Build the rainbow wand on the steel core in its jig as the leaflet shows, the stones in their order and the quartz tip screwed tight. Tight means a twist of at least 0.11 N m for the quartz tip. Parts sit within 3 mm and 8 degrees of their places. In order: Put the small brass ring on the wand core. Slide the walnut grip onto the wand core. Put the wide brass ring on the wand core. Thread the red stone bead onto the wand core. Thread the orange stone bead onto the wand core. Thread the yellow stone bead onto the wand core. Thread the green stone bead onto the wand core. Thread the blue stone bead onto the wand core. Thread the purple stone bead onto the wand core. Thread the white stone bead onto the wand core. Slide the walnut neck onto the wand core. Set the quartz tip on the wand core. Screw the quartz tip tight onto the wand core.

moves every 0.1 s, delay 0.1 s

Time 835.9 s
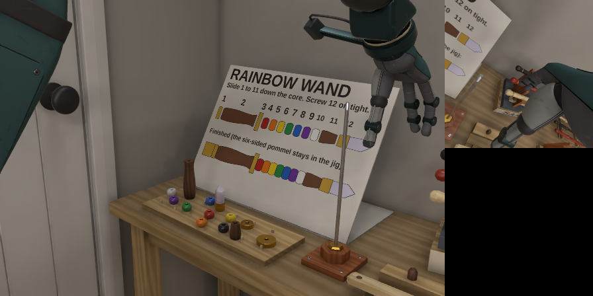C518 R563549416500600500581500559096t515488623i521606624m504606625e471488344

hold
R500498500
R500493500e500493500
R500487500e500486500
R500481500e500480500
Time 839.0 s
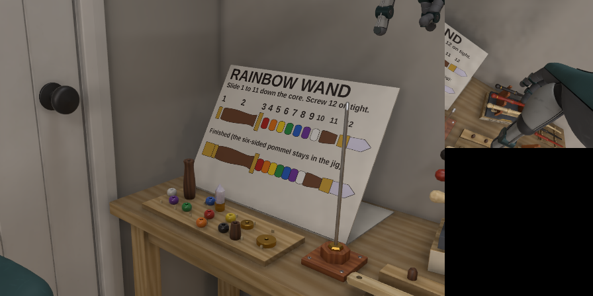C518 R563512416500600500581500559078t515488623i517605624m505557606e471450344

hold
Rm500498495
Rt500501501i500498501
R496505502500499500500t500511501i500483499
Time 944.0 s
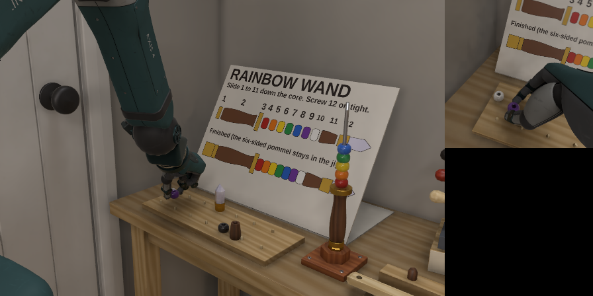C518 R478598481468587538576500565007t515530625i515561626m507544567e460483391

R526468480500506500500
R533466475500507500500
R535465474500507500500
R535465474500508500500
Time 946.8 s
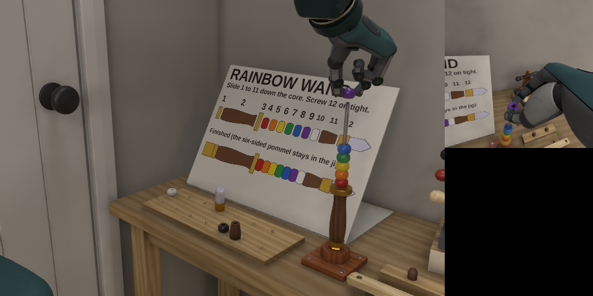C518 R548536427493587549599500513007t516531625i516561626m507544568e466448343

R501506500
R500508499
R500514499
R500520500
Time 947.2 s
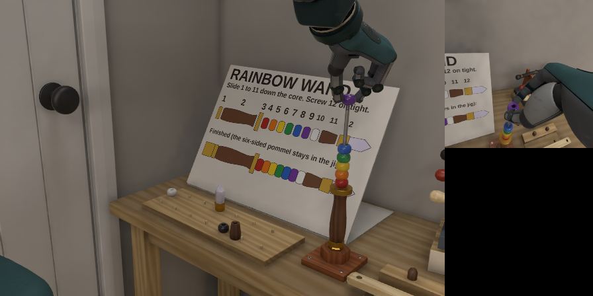C518 R548539427493587549599500513007t516531625i516561626m507544568e467449345

R500526500
R500529500
R500525500
R500518500
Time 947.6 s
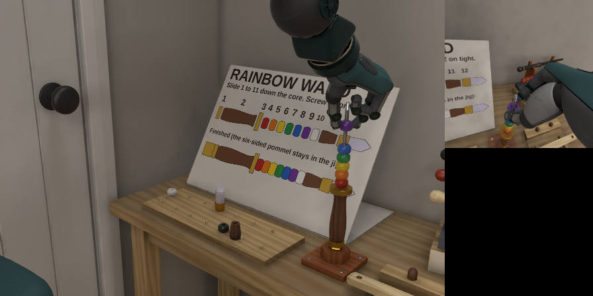C518 R548549427493587549599500513007t516531625i516561626m507544568e471451347

R500511500
R500507499
hold
hold
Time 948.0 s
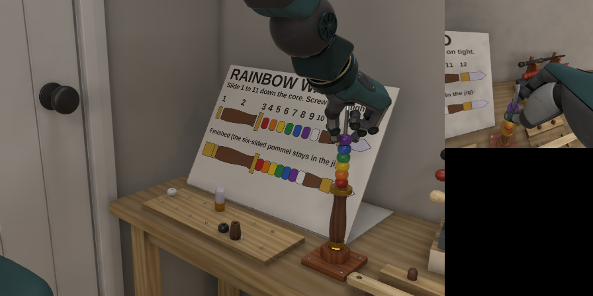C518 R548554427493587549599500513007t516531625i516561626m507544568e473453349

R500500500
hold
Rt500504499i500495499
Rt500501500i500498500
Rt500499500i500501500
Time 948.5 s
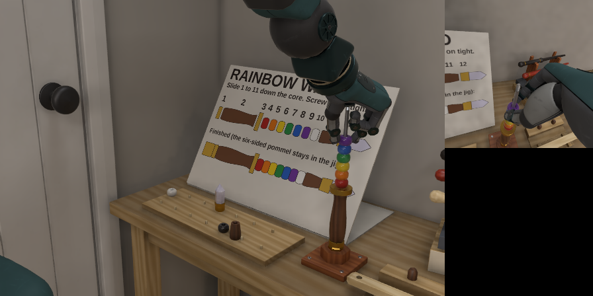C518 R549554427493587549599500513007t516531625i515562626m507544568e473453350

Rt500497500i500503500
Rt500495500i500505500
Rt500492499i500509499m500500502
Rt500496499i500506499m500499504
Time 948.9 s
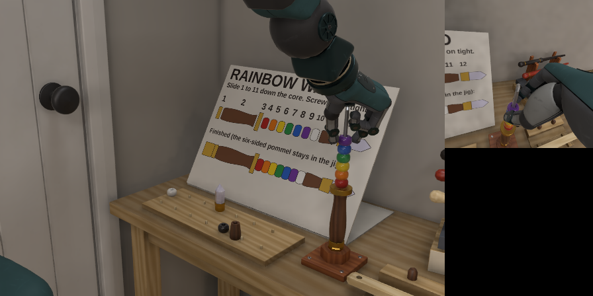C518 R549554427493587549599500513011t516528625i515564627m507544568e473453350

Ri500503499
Rt500501500m499499503
Ri500499500m499500502
R500498499m500500502
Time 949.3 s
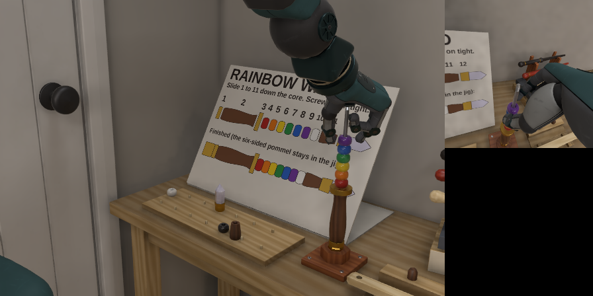C518 R549554427493587549599500513017t516524624i515570625m506543572e473453350

R501491494500501500500
R501482490500502500500m500501502
R501468491
R500456496
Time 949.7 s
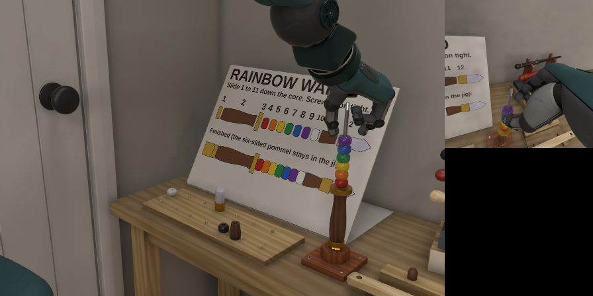C518 R549549424494587550599500512017t516524624i515569626m506543574e471451347

R495451504500499500500
R487456512500497500500
R476472524500493500500
R466490535500491500500
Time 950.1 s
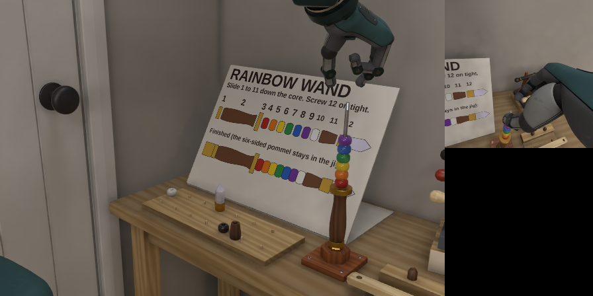C518 R545530427493586550599500514017t516524624i515569626m506544575e463447341

R462505539500490500500
R461514539500490500500
R462523535500490500500
R464530532500491500500
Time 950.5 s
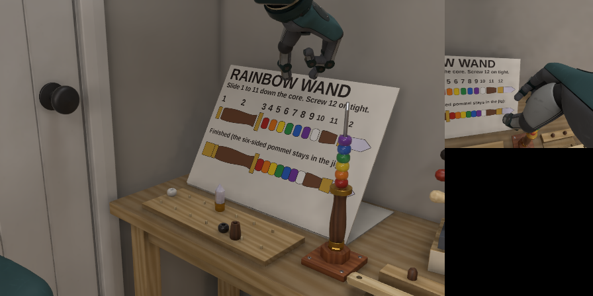C518 R530533442486587548596500529017t516524624i515569626m506544575e461447345

R465535530500492500500
R466537529500492500500
R466539528500492500500
R467538527501493500500
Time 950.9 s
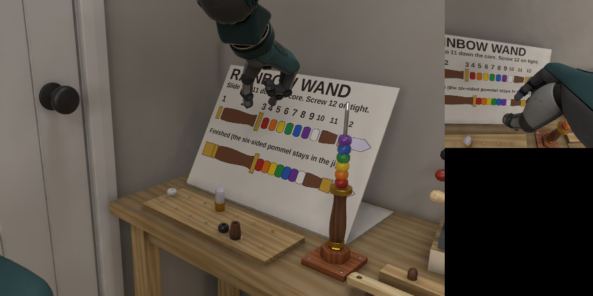C518 R516547454480587545592500540017t516524624i515569626m506544575e462451354

R467538527501493500500
R468537527500493500500
R468538528500493500500
R467538527500493500500
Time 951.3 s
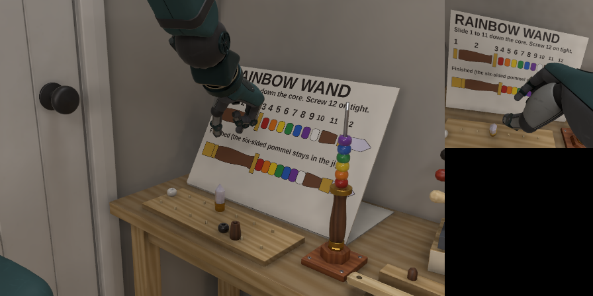C518 R503563465475587543587500550017t516524624i515569626m506544575e464458366

R467538527500493500500
R467538526501493500500
R467538527501493500500
R468536527500493500500
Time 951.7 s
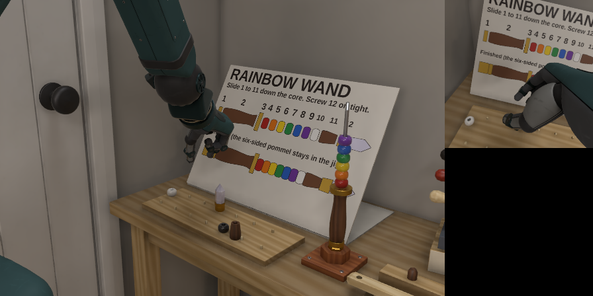C518 R490579476471587540581500559017t516524624i515569626m506544575e463468379

R471532524500494500500
R474528521501495500500
R478523518501496500500
R481518515500497500500
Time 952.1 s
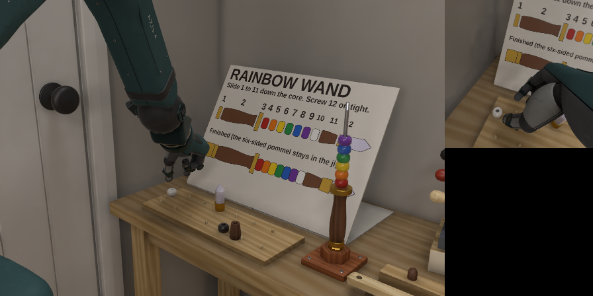C518 R478592486468587538576500565017t516524624i515569626m506544575e460480389

R487512510500498500500
R493506506
R497502503501499500500
hold
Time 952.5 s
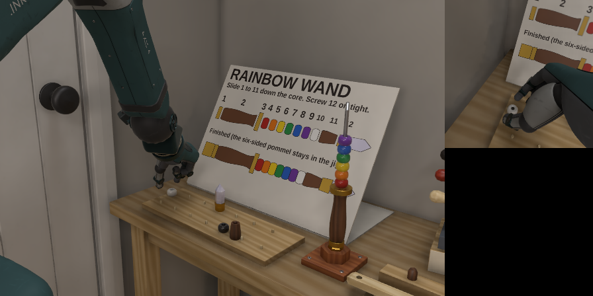C518 R473597489466587537574500567017t516524624i515569626m506544575e458486393

R499500500500500500500
hold
R501501500
R504505503
R506510505500501500500
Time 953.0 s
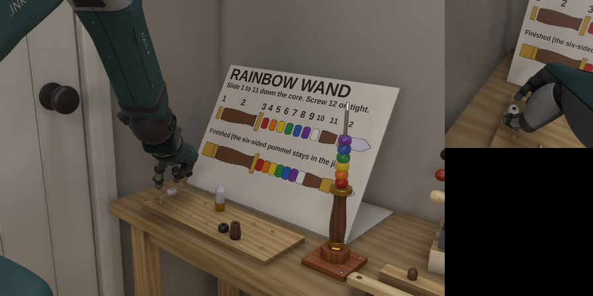C518 R473597490466587537574500568017t516524624i515569626m506544575e458486394

R505512504
R503511502
R501508501
R501506500
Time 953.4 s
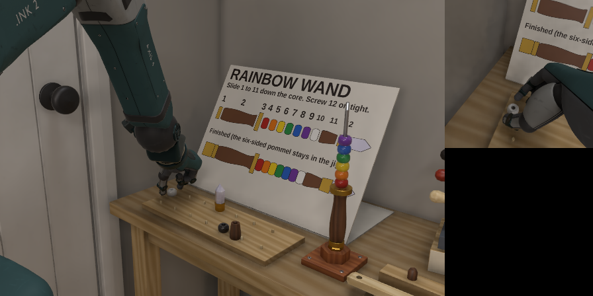C518 R475602491467587537574500567017t516524624i515569626m506544575e459490396

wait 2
Rt499501500
hold
Rt499505500i500494500
Rt499505500
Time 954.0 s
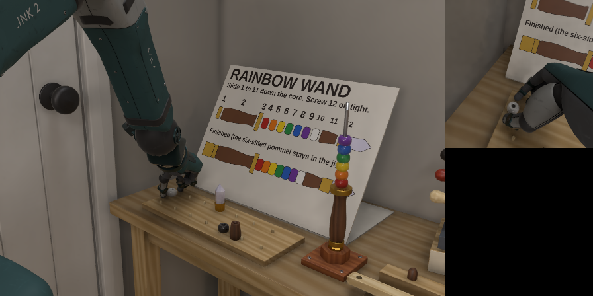C518 R475603491467587537574500567017t516525625i515569626m506544575e459491396

Rt500505500i500494500
Rt499505500i500494500
Rt499505500i500494500
Rt499501500i500498500
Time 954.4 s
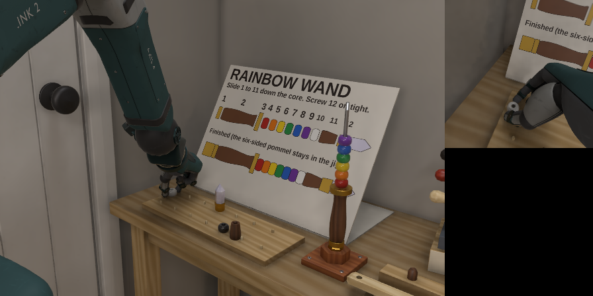C518 R475603491467587537574500567009t516529625i515562626m506544575e459491396

R500501500t500505498i501495498m500500499
Rt500506498i501494498m500500497
Rt500507498i501493498
Rt500506499m500500497
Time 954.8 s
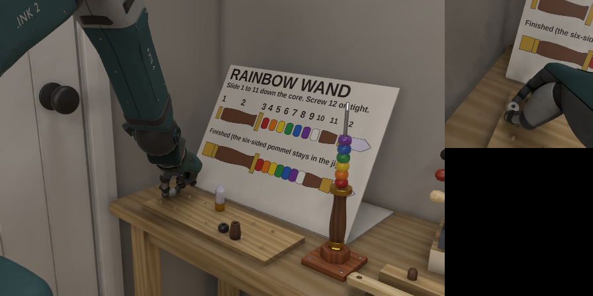C518 R475603491467587537574500567008t516530624i516561626m506544573e459491396

R500499500i501494499m500500497
R500495500m500500497
R501490500m500500497
R503483497500501500500
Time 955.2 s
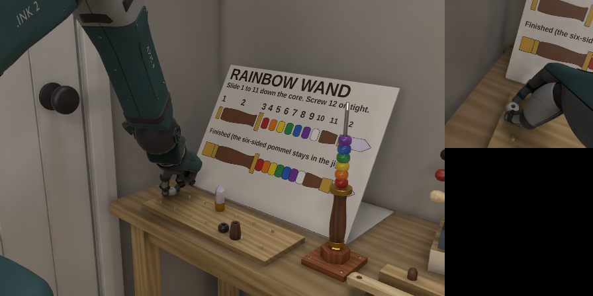C518 R475602491467587537574500567008t515530625i516561626m506544569e459491396

R508477493
R518470484500504500500
R528467475500506500500
R534466470500507500500
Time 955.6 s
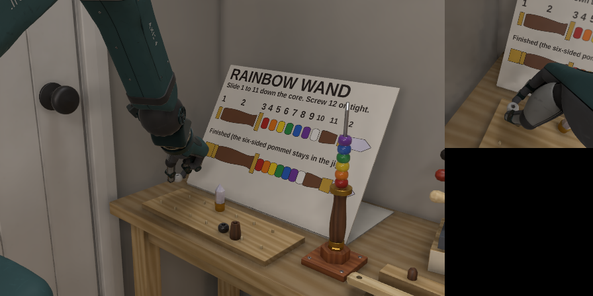C518 R480591487468586539577500564008t515530625i516561626m506544568e460483391

R536466469500507500500
R536466468499508500500
R536466468499508500500
R536465468499508500500t501507498
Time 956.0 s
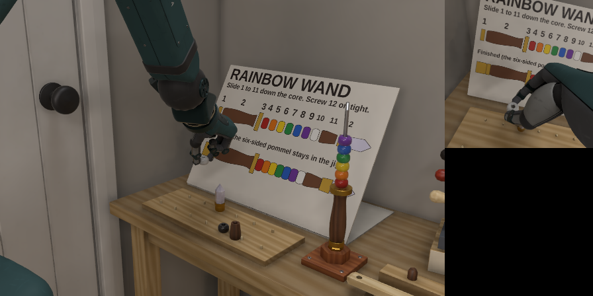C518 R497575472473586542584500554008t515530625i516561626m506544568e464467377

R536465468500508500500i500493498m500500499
R537465468500508500500
R537465468499509500500i501493498
R537466467499509500500m500500499
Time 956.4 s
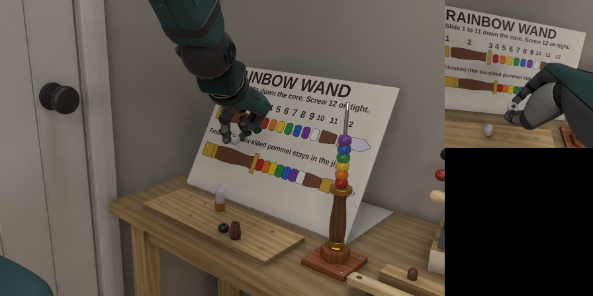C518 R509563461478586545589500545007t515530624i515561626m506544567e465460367

R537466467500509500500
R537465468500509500500
R537465468499509500500
R537466468499509500500
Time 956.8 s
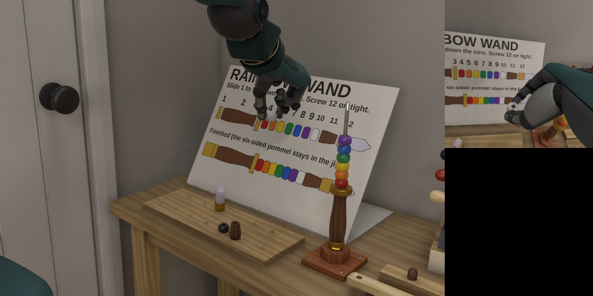C518 R524548448483586548594500533007t515530624i516561626m506544567e465452355

R537468467500509500500
R536474468500509500500
R533481470499508500500
R529490475499507500500
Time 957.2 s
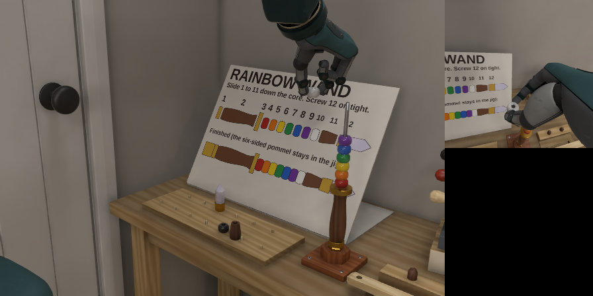C518 R539536435489586549598500521007t515530624i516561626m506544567e464448346

R525498479500506499500t502506499i501494498
R518503485500504499500
R510503490i500495498m500500501
R505502495500501500500
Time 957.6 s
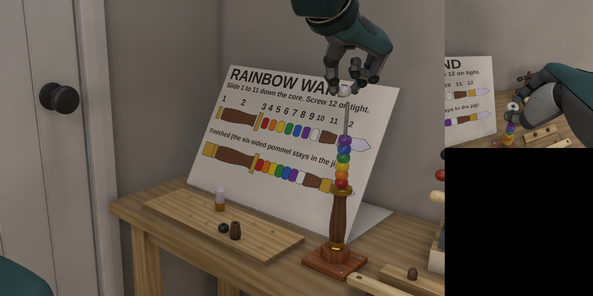C518 R548535427493587550599500514008t516530625i516560626m506544567e465448343

Rt500506499
hold
hold
R500501500
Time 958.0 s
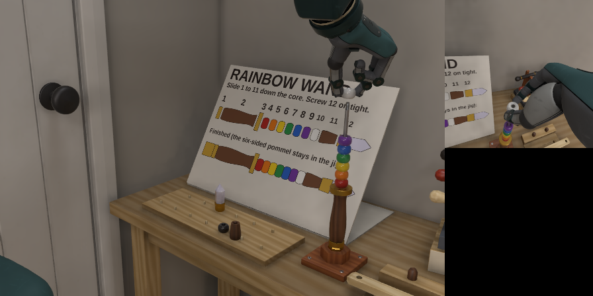C518 R548535427494587550599500513008t516530625i515561626m506544568e466448343

R500503500
R501506500
R501509500
R500516500
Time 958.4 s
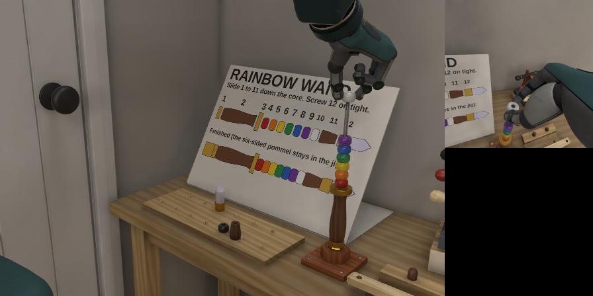C518 R549537427494587550599500513008t516530625i515561626m506544568e466449344

R500523500500500500500
R500526500
R500523499
R500517499
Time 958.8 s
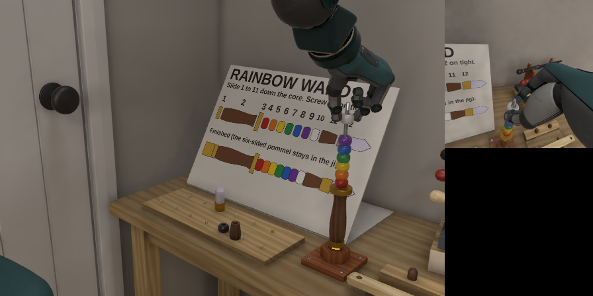C518 R549546427494587550599500513008t516530625i515561626m506544568e470451346

R500510500
R500505500
hold
hold
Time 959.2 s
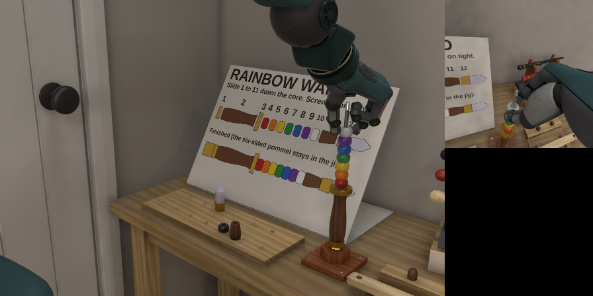C518 R549550427494587550599500513008t516530625i515561626m506544568e472452348

Rt500504499i501496499
Rt500501500i500499500
Rt500499500i500501500
Rt500497500i499503500
Rt500495500i499505500
Rt500494499i500508499m500500502
Rt499497500i500506500
Ri500503500m500500502
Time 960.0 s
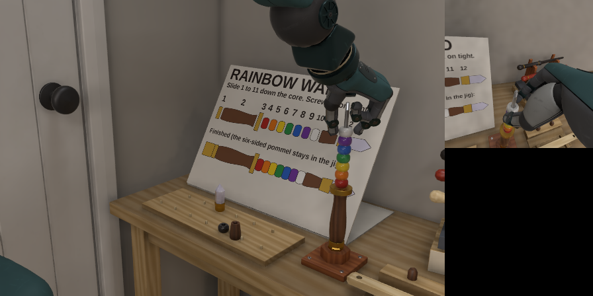C518 R549550427494587550599500513015t516525625i515566626m507544568e472452348

R500498499m500500502
R501491494500501500500t500501500m500500502
R501481490500502500500m500500502
R500467491m500500502
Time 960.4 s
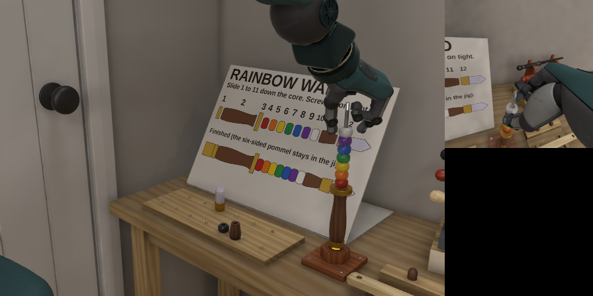C518 R549549426494587550599500512018t515524625i515570626m507544571e471451347

R496458497500500500500m500500502
R482464508500496500500
R468478518500493500500m500500502
R460500523500491500500
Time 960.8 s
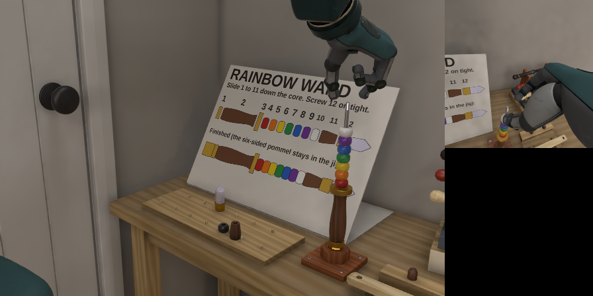C518 R546534425494586550599500513017t515524625i515569626m507544573e463447341

R459519523500491500500
R466537519500493501500
R473548514500495501500
R478553510500495500500
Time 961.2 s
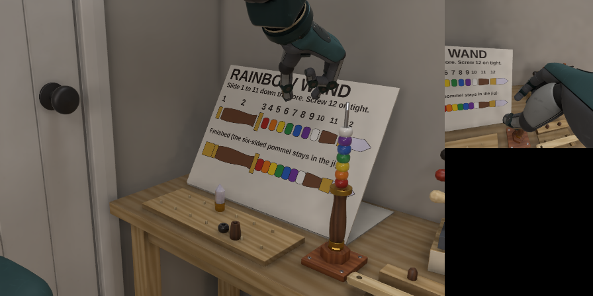C518 R531540433488587549597500525017t515524625i515569626m507544574e461447344

R481553508500496500500
R482553507500496500500
R481553507500496500500
R481553507500496500500
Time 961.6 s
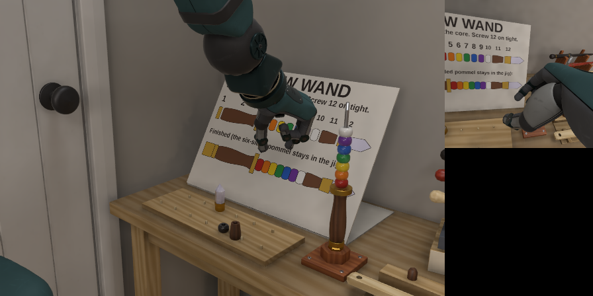C518 R522562436485587547595500530017t515524625i515569626m507544574e467453354

R480552507500496500500
R479546508501496500500
R478539508501496500500
R479530508500496500500
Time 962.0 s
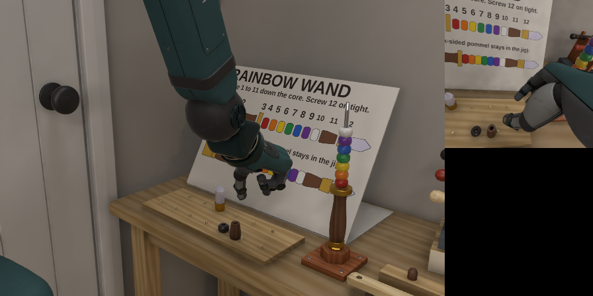C518 R514584439482587546593500536017t515524625i515569626m507544574e473463367

R481523507500496500500
R486514506500497500500
R491508503
hold
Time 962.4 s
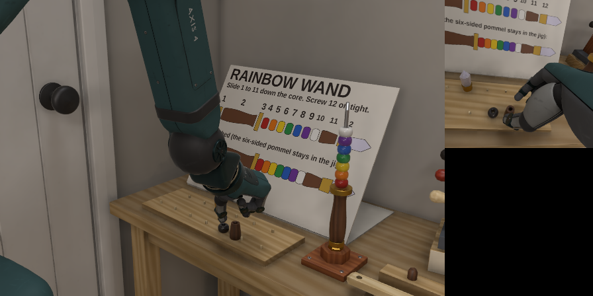C518 R507594442480587546591500541017t515524625i515569626m507544574e474469374

R498501500
R499500501500500500500
hold
R501501500
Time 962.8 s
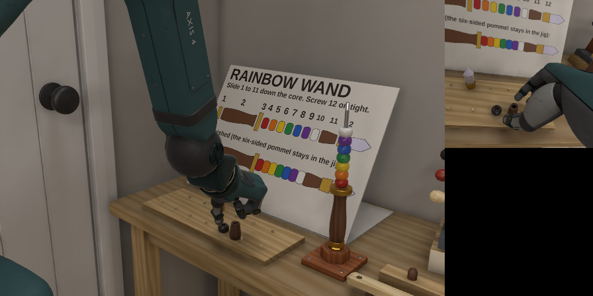C518 R505595443479587546591500542017t515524625i515569626m507544574e474470375

R505506502
R508512504500501500500
R506515503
R503515501
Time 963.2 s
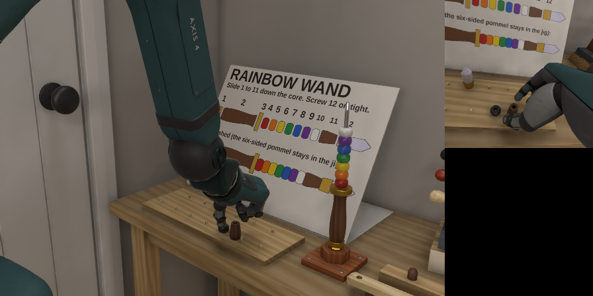C518 R507597444480587546591500541017t515524625i515569626m507544574e475472376

R501512500
R500508500
R500504500
hold
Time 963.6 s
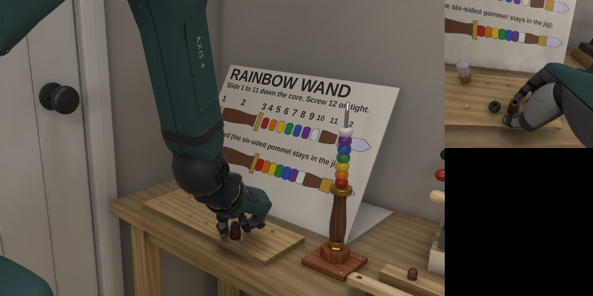C518 R508602444480587546591500541017t515524625i515569626m507544574e477476379

hold
hold
Rt500507500i500494500
hold
Ri500493500
